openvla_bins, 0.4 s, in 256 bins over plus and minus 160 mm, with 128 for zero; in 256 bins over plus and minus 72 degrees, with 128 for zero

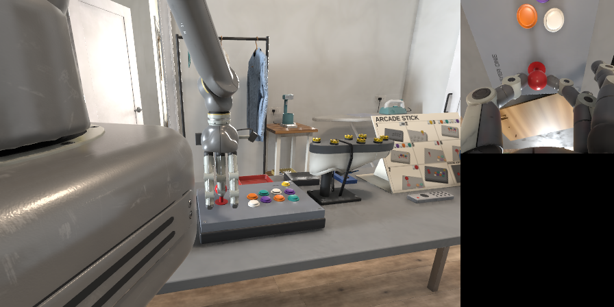R -26 90 659, 1 96 27, 7 27 -96, 29, tips 0 -27 176, 30 95 176, 0 25 178, -30 95 176. Base. Camera 377, -2 -96 -27

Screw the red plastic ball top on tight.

128 128 127 128 153 135 22 128 128 128 128 128 128 128 128 128 128 128 128 128 128 128
